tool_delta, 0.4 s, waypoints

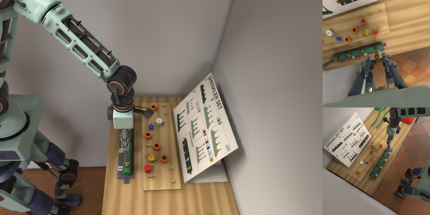R -78 697 494, 0 100 0, 8 0 -100, 43. Base. Camera 912, 6 72 69, 100 -8 0

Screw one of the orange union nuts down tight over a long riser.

R526433483500500501503 B500500500
